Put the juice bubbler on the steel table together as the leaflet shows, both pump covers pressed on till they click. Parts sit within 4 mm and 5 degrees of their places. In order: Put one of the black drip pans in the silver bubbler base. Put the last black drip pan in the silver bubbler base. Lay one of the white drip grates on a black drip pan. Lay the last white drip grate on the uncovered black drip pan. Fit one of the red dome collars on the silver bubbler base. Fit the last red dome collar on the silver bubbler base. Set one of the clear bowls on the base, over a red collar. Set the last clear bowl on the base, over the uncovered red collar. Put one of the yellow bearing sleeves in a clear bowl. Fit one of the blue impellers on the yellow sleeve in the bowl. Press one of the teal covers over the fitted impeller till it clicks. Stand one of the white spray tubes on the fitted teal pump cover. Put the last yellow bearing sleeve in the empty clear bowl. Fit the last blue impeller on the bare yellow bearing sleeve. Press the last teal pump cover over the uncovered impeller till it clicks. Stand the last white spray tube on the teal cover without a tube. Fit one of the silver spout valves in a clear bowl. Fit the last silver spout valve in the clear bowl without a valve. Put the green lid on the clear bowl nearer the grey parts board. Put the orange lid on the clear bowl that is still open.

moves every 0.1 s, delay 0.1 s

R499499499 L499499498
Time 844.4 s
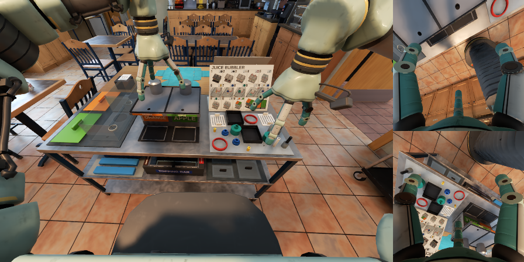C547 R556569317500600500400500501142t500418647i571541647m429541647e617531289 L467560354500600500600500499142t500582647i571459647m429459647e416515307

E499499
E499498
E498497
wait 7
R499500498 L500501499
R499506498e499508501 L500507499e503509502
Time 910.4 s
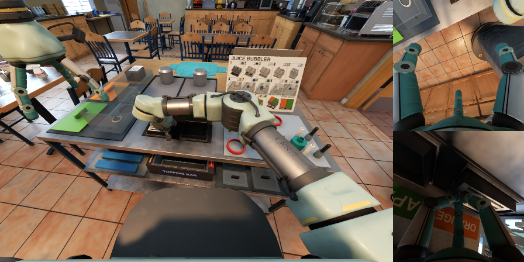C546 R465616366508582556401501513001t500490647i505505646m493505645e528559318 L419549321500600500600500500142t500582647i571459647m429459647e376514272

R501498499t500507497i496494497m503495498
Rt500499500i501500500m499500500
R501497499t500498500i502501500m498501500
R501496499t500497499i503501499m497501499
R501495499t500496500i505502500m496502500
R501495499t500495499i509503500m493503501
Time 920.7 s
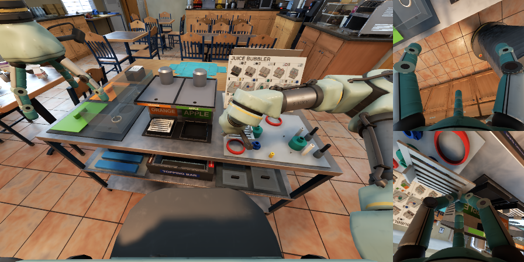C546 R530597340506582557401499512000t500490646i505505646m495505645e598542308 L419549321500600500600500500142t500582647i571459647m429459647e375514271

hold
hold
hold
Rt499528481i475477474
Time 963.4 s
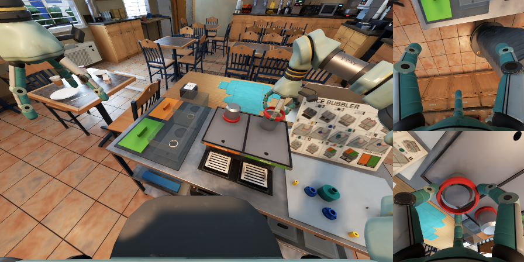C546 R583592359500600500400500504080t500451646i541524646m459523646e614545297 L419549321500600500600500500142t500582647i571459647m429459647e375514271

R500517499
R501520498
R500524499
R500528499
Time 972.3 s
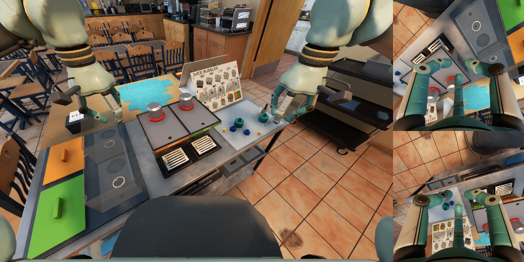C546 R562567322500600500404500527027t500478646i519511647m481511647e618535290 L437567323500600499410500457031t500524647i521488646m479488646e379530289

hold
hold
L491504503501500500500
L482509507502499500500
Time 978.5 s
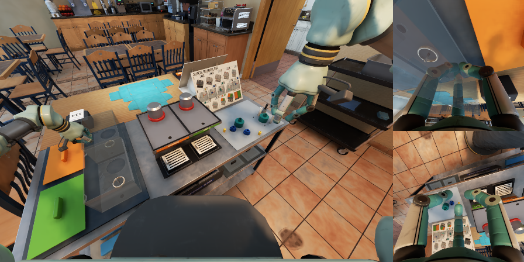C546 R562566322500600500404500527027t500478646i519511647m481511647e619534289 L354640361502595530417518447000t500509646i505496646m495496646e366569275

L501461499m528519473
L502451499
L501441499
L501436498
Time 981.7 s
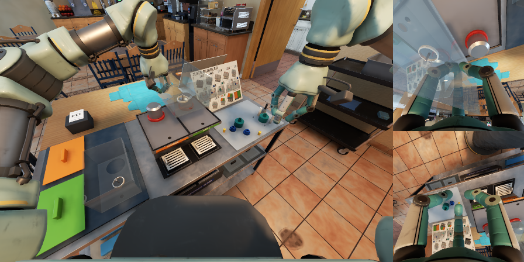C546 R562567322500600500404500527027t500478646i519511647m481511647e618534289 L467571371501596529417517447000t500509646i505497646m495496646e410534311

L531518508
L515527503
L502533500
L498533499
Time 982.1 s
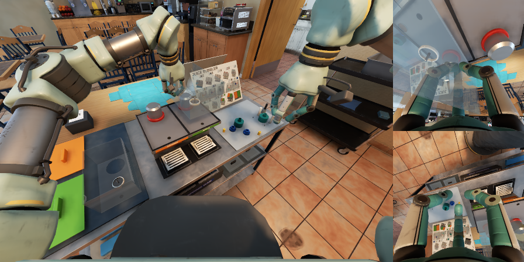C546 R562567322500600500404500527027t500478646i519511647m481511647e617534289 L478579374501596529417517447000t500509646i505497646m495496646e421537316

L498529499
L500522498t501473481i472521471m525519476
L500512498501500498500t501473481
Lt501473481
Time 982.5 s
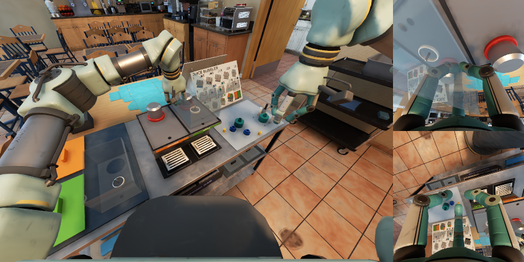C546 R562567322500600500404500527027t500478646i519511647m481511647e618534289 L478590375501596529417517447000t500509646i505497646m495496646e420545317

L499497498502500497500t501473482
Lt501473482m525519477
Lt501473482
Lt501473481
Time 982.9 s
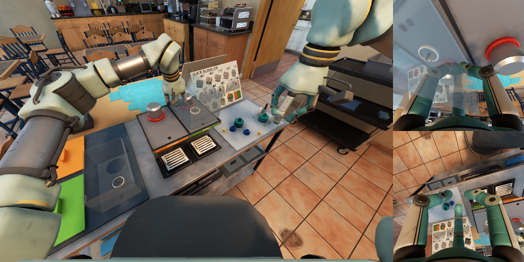C546 R562567322500600500404500527027t500478646i519511647m481511647e618534289 L478591375502595530417519447000t500510646i505497646m495496646e419547317

Lt501473481
Lt501473481
Lt501473481i473521471
Lt501473481
Lt501473481
Lt501473481
Lt501472482m524518478
Lt501472481
Lt501472481
L498497498t502472481
Lt502472481
L497497498t502472481
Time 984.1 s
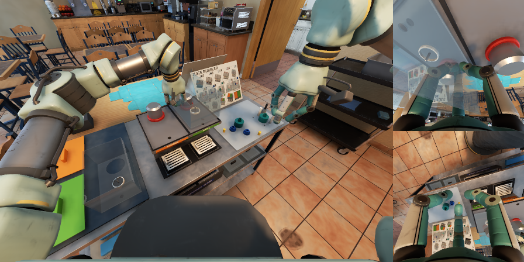C546 R562567322500600500404500527027t500478646i519511647m481511647e618534289 L478591375502595530417519447000t500510646i505497645m494496646e419547317

Lt502472481i473522471
Lt502472481
Lt502472481
Lt502472481m523518479
Lt502472481
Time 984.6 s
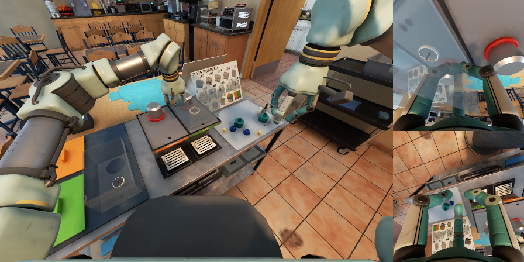C546 R562567322500600500404500527027t500478646i519511647m481511647e618534289 L477591375502595530417519447000t500510646i505497645m494496646e418547317

Lt502472481
Lt502472481
Lt502472481
Lt502472481
Lt502472481
Lt502472481
Lt502472481m522518480
L500498498t502472481
L500500498t502472481
L500502498501501498500t502472481
L500504497t502472481
L500504497t502472481
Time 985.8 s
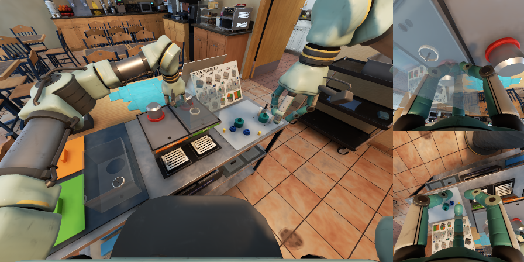C546 R562567322500600500404500527027t500478646i519511647m481511647e618534289 L477592375503595530417519448000t500510646i505497645m494496646e418547317

L500504497501500498500t502472481
L500503498t502472481
L499503498t502472481
L499504498t502472481
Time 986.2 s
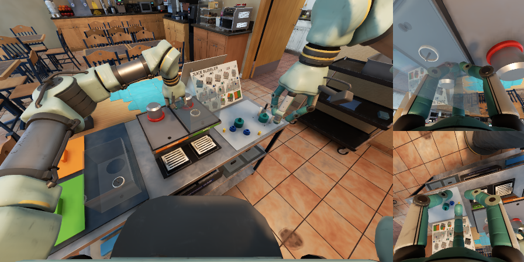C546 R562567322500600500404500527027t500478646i519511647m481511647e618534289 L478595374504595530417520448000t500510646i505497645m494496646e418550317

L499504498t502472481m521518481
L499504498t502472481
L499503498t502472481
L499502498t502472481
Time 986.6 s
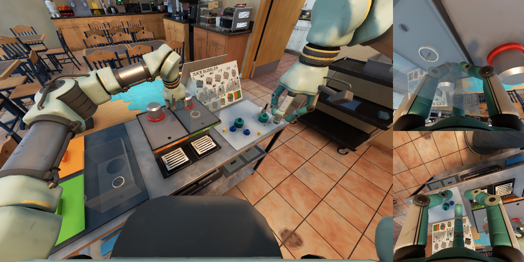C546 R562567322500600500404500527027t500478646i519511647m481511647e618534289 L478597374504595531417520448000t500510646i505497645m494496646e417551317

Lt502472481i473523471
Lt502472481
Lt502472481
Lt502472481
Lt502473482i473521472m521516482
L500500498500501500500t501486493i486511489m510509493
L500499498t500501500i500501500m500501500
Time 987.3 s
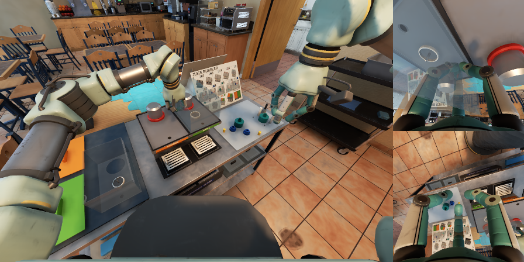C546 R562567322500600500404500527027t500478646i519511647m481511647e618534289 L478598374504595530417520448000t500510646i505497645m494496646e417552317

L500498499t500502500i501500500m499499500
Lt500503500i503499500m498499500
Lt500503499i503499499m497499499
Lt500508500i509495500m492496500
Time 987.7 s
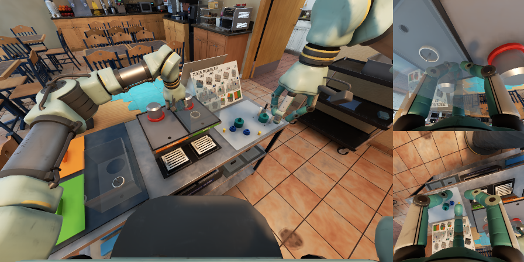C546 R562567322500600500404500527027t500478646i519511647m481511647e618534289 L478597374504595530417520448005t500514647i507496646m492495647e418552317

Lt500513500i513493501m488494500
Lt500508500m490494500
hold
Li503498500
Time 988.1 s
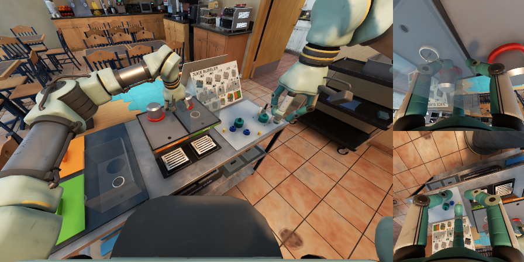C546 R562567322500600500404500527027t500478646i519511647m481511647e618534289 L478597374504595530417520449029t500524646i519489647m481489646e418552317

hold
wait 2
L500488499
L501477500
L502462500
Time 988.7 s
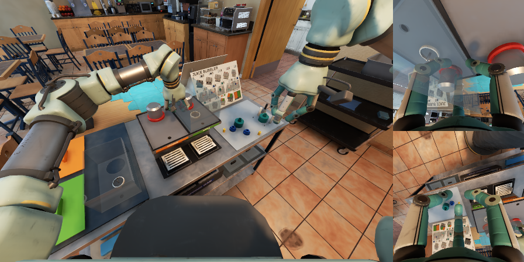C546 R562567322500600500404500527027t500478646i519511647m481511647e618534289 L478596375504595530417520448032t500524646i520488647m480488646e418551317

L501455499
L499446498
L495442496
L484447488
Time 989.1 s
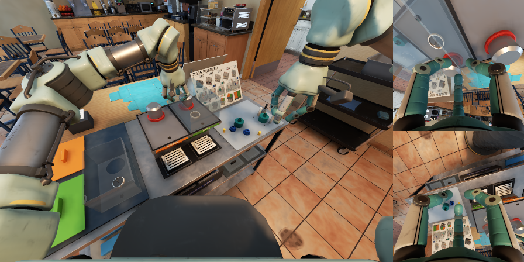C546 R562567322500600500404500527027t500478646i519511647m481511647e618534289 L478580375504595530417520448032t500524646i520488647m480488646e420542317

L470458478
L457475469
L450488464
L447497461
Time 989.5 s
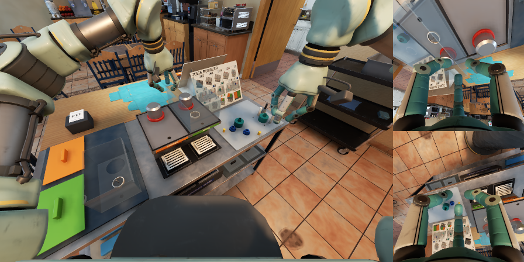C546 R562567322500600500404500527027t500478646i519511647m481511647e618535289 L468566367504595531417520449032t500524646i520488647m480488646e412532312

L446500461
L447499461
L448499461
L449500461
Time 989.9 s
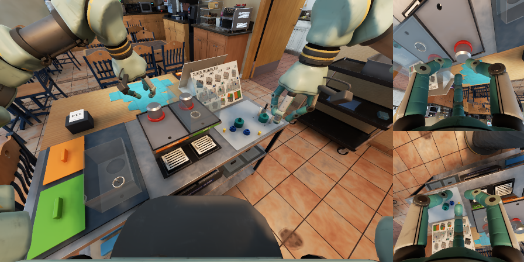C546 R562567322500600500404500527027t500478646i519511647m481511647e618535289 L449566354504595531417521449032t500524646i520488647m480488646e393533302

L449502461
L449507461499500501500
L450513461
L453521463
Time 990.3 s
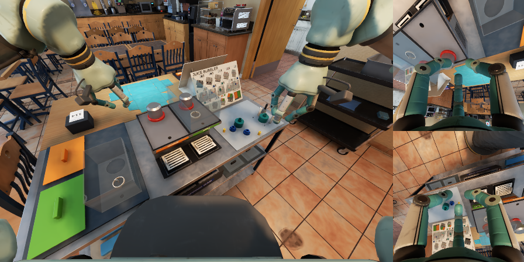C546 R562567322500600500404500527027t500478646i519511647m481511647e618535290 L431568341504595531417520449032t500524646i520488647m480488646e376536288

L456527464
L459533465
L461537466
L464540467
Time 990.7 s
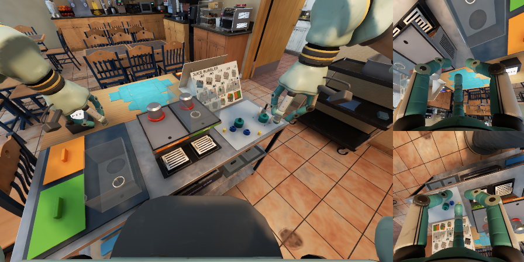C546 R562567322500600500404500527027t500478646i519511647m481511647e618535290 L415578328504595531417520449032t500524646i520488647m480488646e363545270

L465541468
L465541468
L465541468
L466540469
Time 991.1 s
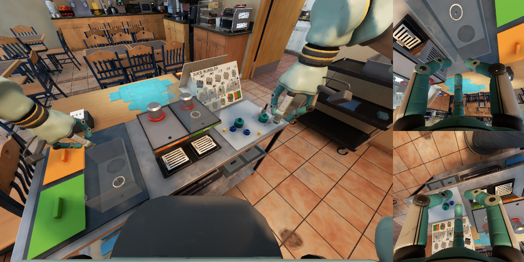C546 R562567322500600500404500527027t500478646i519511647m481511647e618535290 L402593317504595530417520448032t500524646i520488647m480488646e355553251

L468539471
L474536476
L481533481
L490528489
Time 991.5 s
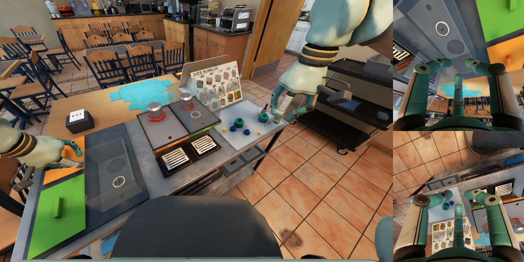C546 R562567322500600500404500527027t500478646i519511647m481511647e618535290 L391608308504595530417520449032t500524646i520488647m480488646e353556231

L495523494500499501500
L499513497
hold
L501500499500500500500
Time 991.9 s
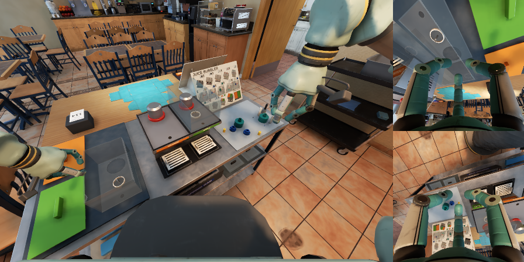C546 R562567322500600500404500527027t500478646i519511647m481511647e618535290 L389615306503595530417519448032t500524646i520488647m480488646e353556226

hold
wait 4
L502498500
hold
hold
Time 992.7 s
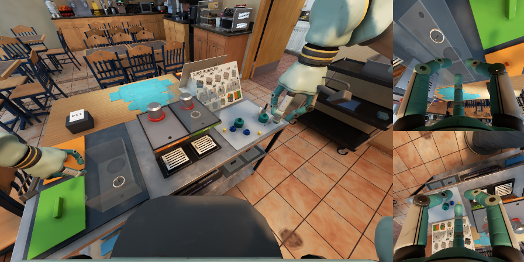C546 R562567322500600500404500527027t500478646i519511647m481511647e618535290 L389616306503595530417519448032t500524646i520488647m480488646e353556227

hold
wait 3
L503507499
L505517500500500501500
L505528500
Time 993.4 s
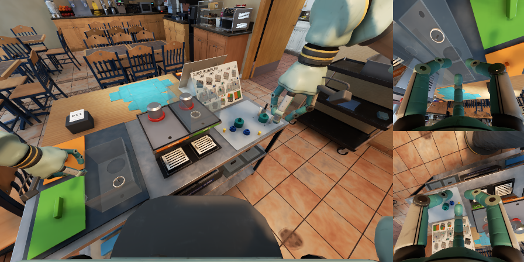C546 R562567322500600500404500527027t500478646i519511647m481511647e618535290 L389616306503595530417519448032t500524646i520488647m480488646e353556227

L503532500
L501535499
L500535498
L500531498
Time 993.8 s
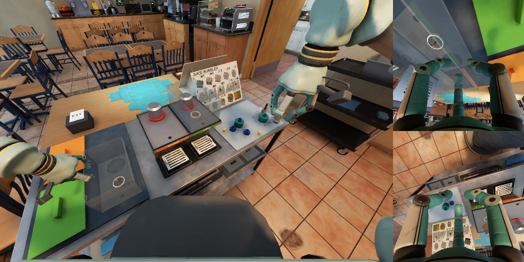C546 R562567322500600500404500527027t500478646i519511647m481511647e618535290 L390627307502595530417518448032t500524646i520488647m480488646e353557230

L500526498t500496500i497502500m503502500
L499520498i496503500
L498516498500500500500t500496500i496503500m503502500
L499509498t500496500i496503500m504502500
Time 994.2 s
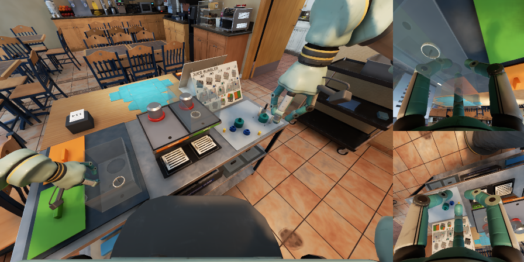C546 R562567322500600500404500527027t500478646i519511647m481511647e618535290 L390638306502595530417518448027t500521646i518489647m481489646e353559232

Lt500496500i496502500m504502500
L500499499t500496500i495502500m504502500
Lt500496500i495502500m504502500
Lt500496500i495503500m504502500
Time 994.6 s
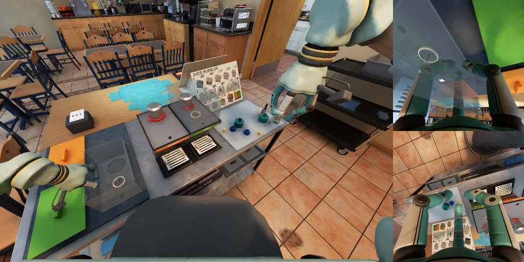C546 R562567322500600500404500527027t500478646i519511647m481511647e618535290 L390641306502595530417518448017t500516646i514492647m486491646e353559233

Lt500496500i495503500m504503500
Lt500496500i495503500m504503500
Lt500496500i499501499m504503500
Lt500499500i500500499m505503499
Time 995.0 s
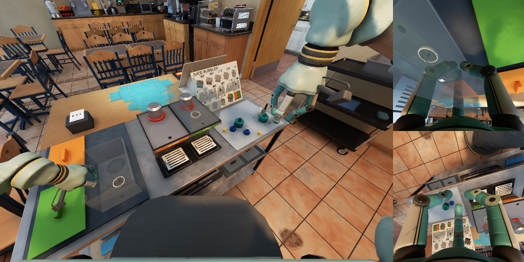C546 R562567322500600500404500527027t500478646i519511647m481511647e618535290 L389641306502595530417518448007t500512646i509495647m489493647e353559233

Lt500501500m505504499
Lm506504499
Lt500493497i492505496m508506495
Lt500482490i480512486m520513484
Lt500474484i471517475m529518473
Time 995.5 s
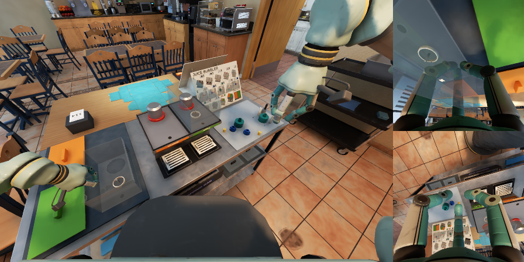C546 R562567322500600500404500527027t500478646i519511647m481511647e618535290 L389640306502595530417518448003t500511647i508495646m494495647e353559233

Lt500474482i471517473m530519471
Lt500475483i472517474
Lm529519472
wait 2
L501487498
L501475498
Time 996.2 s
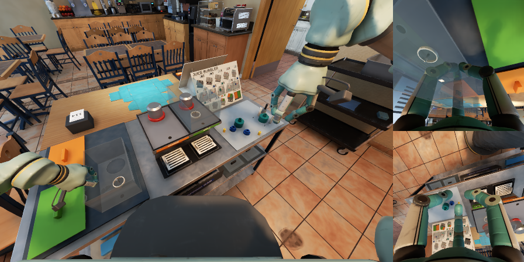C546 R562567322500600500404500527027t500478646i519511647m481511647e618535290 L389641306502596530417518448000t500508645i506496645m495495646e353559233

L501461499
Re499499501 L502453499m528519473e500498489
L501443499
L501436499
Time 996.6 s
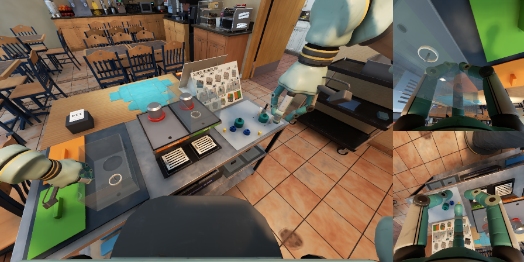C546 R562567322500600500404500527027t500478646i519511647m481511647e618535290 L389631306501596529417517448000t500509646i506496645m495495646e353557230

L501433499
L502432500
L503432503
L504432507
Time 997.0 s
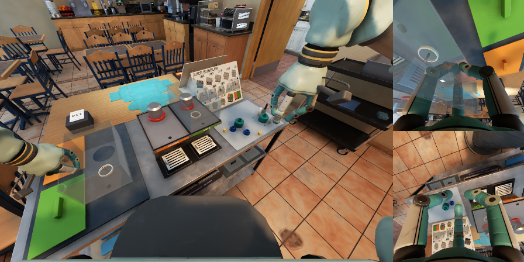C546 R562567322500600500404500527027t500478646i519511647m481511647e618535290 L389609306501596529416517448000t500509646i506496645m495495646e353557228

L506434512
L509437518
L516443527
L525451534e510482559
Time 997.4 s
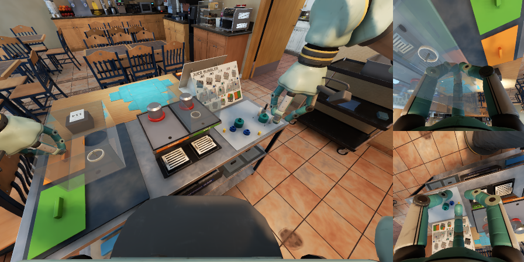C546 R562567322500600500404500527027t500478646i519511647m481511647e619535290 L391586309501596529416517448000t500509646i506496645m495495646e353554237

L536463539
L543474540
L549485540
L551492539
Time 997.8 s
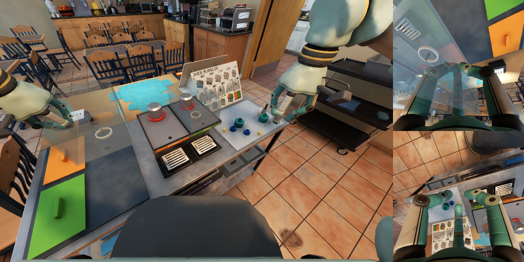C546 R562567322500600500404500527027t500478646i519511647m481511647e619534290 L402572322501596529416517448000t500509646i506496645m495495646e358547259

L552496538i471516475
L552497538
L552497538
L552498537
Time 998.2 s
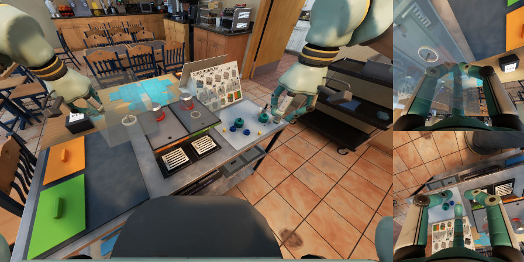C546 R562567322500600500404500527027t500478646i519511647m481511647e618534289 L419571336501596529416517448000t500509646i505496645m495495646e369543279

L548502534
L542508529
L527519519
L514528508
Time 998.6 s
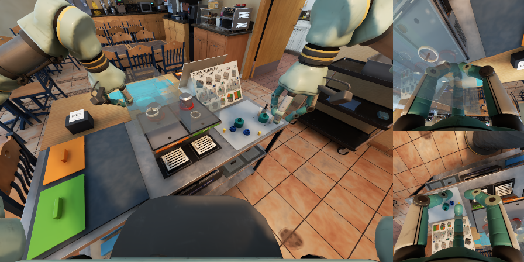C546 R562567322500600500404500527027t500478646i519511647m481511647e618534289 L437573349501596529416516448000t500509646i505496645m495495646e382542295

L503533501
L499533498m527519474
L499528498
L500522498t499475483
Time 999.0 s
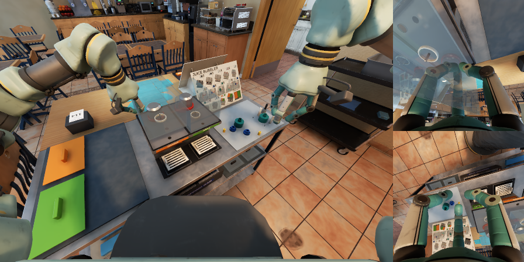C546 R562567322500600500404500527027t500478646i519511647m481511647e618534289 L440585352501596529416517448000t500509646i505496645m495495646e384549298

L501512498
hold
hold
L500496498501500498500
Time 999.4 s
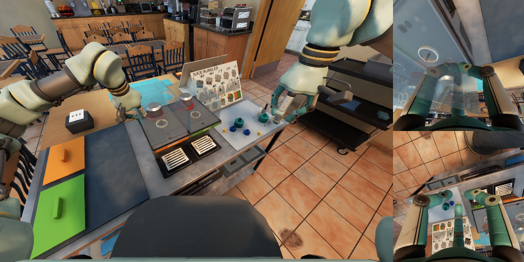C546 R562567322500600500404500527027t500478646i519511647m481511647e618534289 L440591352501596529416517448000t500509646i505496645m495496646e383554297

hold
hold
L500497499
L500497499501500498500
hold
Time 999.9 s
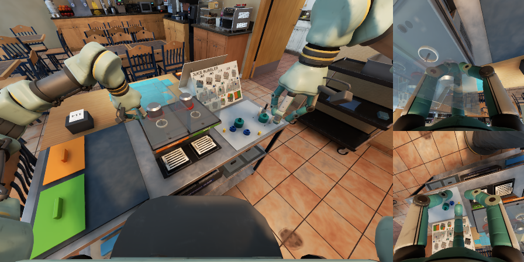C546 R562567322500600500404500527027t500478646i519511647m481511647e618534289 L440591352502596529417517448000t500509646i505496645m495496646e383554297

Lt499474482
Lt499474482
Lt499475482
Lt499475482
Lt499474482
Lt499474482
Lt499474482
Lt499474482
Lt499474482
Lt499474482
L500497498t499474482
Lt499474482
Lt499474482
Lt499474482
Lt499474482
Lt499474482
L500499498t499474482
L500501498t499474482
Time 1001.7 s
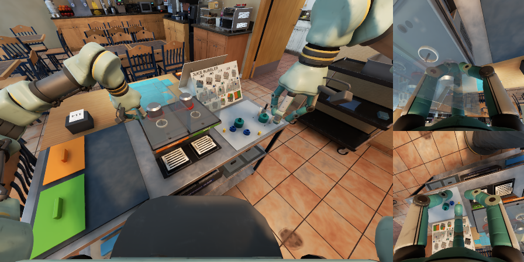C546 R562567322500600500404500527027t500478646i519511647m481511647e618534289 L440591352502596529417518448000t500509646i505496645m495496646e382554297

L501503499501500498500t499474482
L501504499t499474482
L501504499t499474482
L500504499501500498500t499474482
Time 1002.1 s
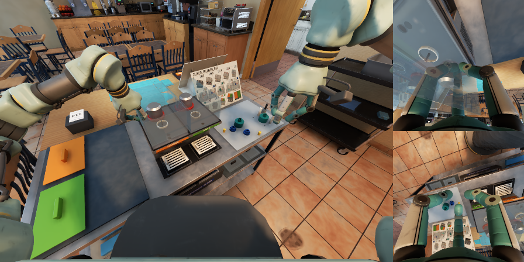C546 R562567322500600500404500527027t500478646i519511647m481511647e618534289 L440593352503596529417519448000t500509645i505496645m495496646e382556297

L500503499t499474482
L500503499t499474482
L500503498t499474482
L500504498t499474482
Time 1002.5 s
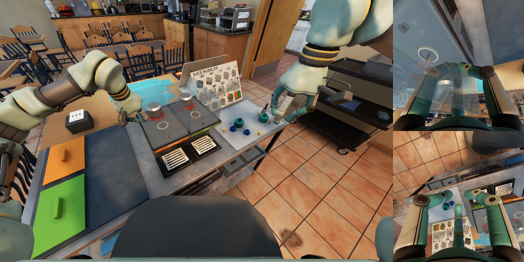C546 R562567322500600500404500527027t500478646i519511647m481511647e618534289 L440596352504595530417519448000t500509645i505496645m495496646e382558297

L500504498t499474482
L500503498t499474482
L500501499t499474482
Lt499474482
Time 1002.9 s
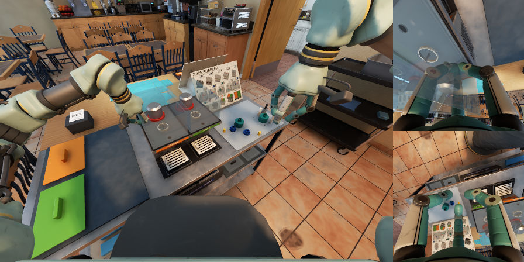C546 R562567322500600500404500527027t500478646i519511647m481511647e618534289 L440598352504595530417519448000t500509645i505496645m495495646e382559297

Lt499474482
Lt499474482
Lt499474482
L500500499500500500500t499483490i481510486m517513486
L500499499t500497498i496502498m503502498
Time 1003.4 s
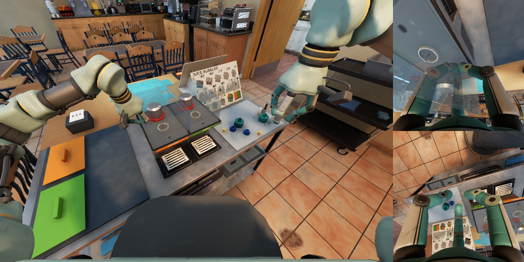C546 R562567322500600500404500527027t500478646i519511647m481511647e618534289 L440598352503595530417519448000t500509645i505496645m495495646e382559297

L500498498t500501500i501500500m499500500
Lt500502500i502499500m498499500
Lt500503499i503499499m498499499
Lt500506500i505497500m493497500
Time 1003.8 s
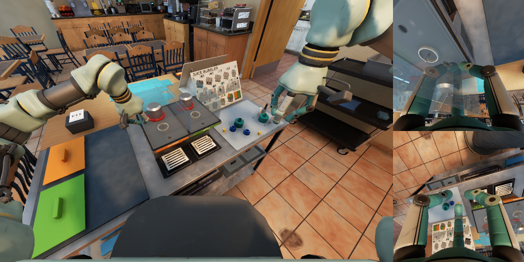C546 R562567322500600500404500527027t500478646i519511647m481511647e618534289 L440598352503595530417519448004t500512646i507494646m493494647e382559297

L500498499t500514501i513494501m485493500
Lt500510501i513494501m485494500
L500498499i508496501m492497500
hold
